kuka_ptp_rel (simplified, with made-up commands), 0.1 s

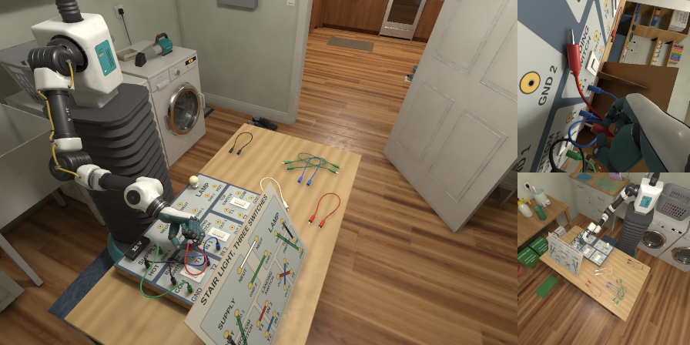R joints 9 34 82 2 -28 -39, 552 -555 102, 44 -77 -47, 87 50 0, 1, tips 19 35 106, 19 57 107, 7 45 63, -11 43 55, -22 42 51. Torso joints 445. Base. Camera 800 -980 830, -10 73 -67, 99 16 3

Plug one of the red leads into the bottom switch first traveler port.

PTP_REL {A1 0.30, A2 -0.51, A3 -2.13, A4 -0.06, A5 2.40, A6 0.40}
GRIP(0.0)
